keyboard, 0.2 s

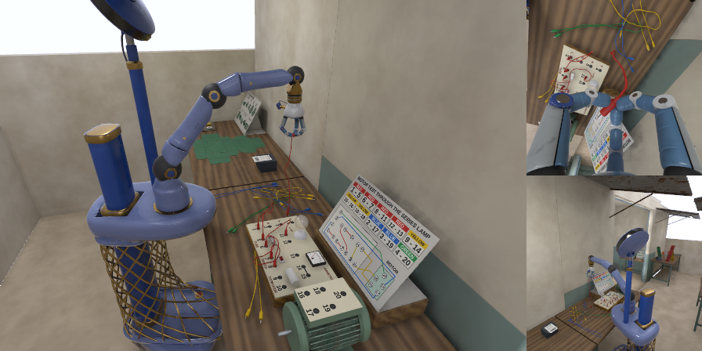R 136 469 1216, 4 100 1, 97 -4 22, 8, tips 0 -14 134, 8 8 132, -7 8 131. Base. Camera 909, 0 48 88, 100 -1 0

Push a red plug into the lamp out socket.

> f8 s2 q1 j1 x8
